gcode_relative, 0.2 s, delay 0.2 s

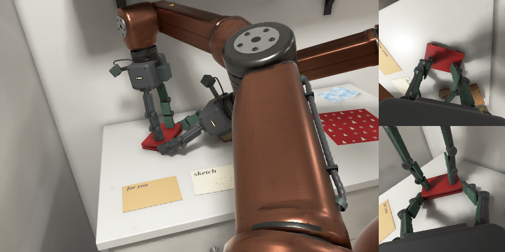R 751 230 876, 46 71 -53, 84 -55 0, 110. L 762 250 906, -6 -10 -99, 84 -55 0, 56. Camera 71 301 1282, 86 -15 -48, -22 -97 -8

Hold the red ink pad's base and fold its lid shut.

T1 G91 G1 X0.0 Y0.0 Z0.0 A0.0 B0.0 C0.0 S105.3
T2 G91 G1 X0.3 Y0.3 Z-3.2 A0.0 B0.0 C0.0 S55.7
